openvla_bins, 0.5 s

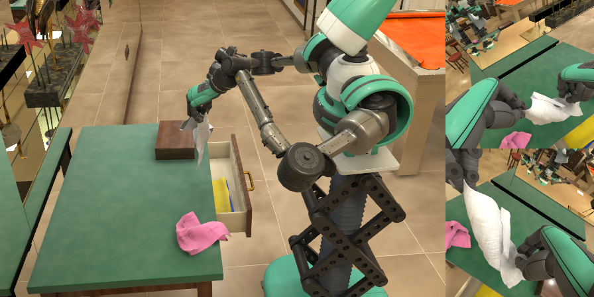R -69 -94 1532, 9 93 35, -98 14 -14, 0, tips 13 49 120, 18 60 126, 3 56 125, -12 50 121, -28 53 109. L -63 -108 1379, 3 64 77, 100 4 -7, 0, tips 13 -48 123, 23 -51 126, 2 -48 126, -13 -47 122, -28 -49 109. Base. Camera 1806, 0 -85 -53

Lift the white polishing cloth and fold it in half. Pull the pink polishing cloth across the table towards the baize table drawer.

128 128 128 128 128 128 0 128 128 128 128 128 128 128 128 128 128 128 128 128 128 128 128 128 128 128 128 128 0 128 128 128 128 128 128 128 128 128 128 128 128 128 128 128 128 128 128
